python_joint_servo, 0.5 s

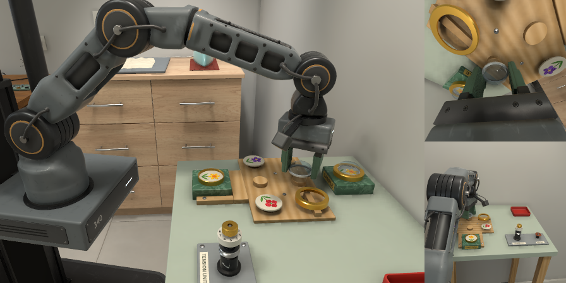R joints 0 41 68 0 71 109, 622 5 43, 1 1 -100, -95 31 0, 47. Torso joints 347. Base. Camera 542 -566 356, -16 89 -42, 98 17 0
arm.servo_j([-0.007, 0.708, 1.191, 0.007, 1.236, 1.894])
arm.gripper.move(0.047)
torso.move(0.347)
base.move(0.000, 0.000, 0.000)

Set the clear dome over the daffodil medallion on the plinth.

arm.servo_j([0.030, 0.457, 1.533, 0.007, 1.145, 1.856])
arm.gripper.move(0.044)
